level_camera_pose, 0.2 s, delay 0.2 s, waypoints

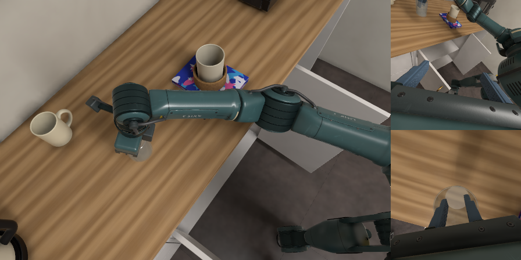R -185 573 234, -26 96 6, 17 -1 99, 35. L 79 428 -246, 7 51 86, 98 -21 4, 110. Camera 1625, -5 91 42, 100 5 0
R454643308474596506517499599035 L520607189507551586598479504110

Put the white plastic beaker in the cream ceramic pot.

R465630325474596506518499598041
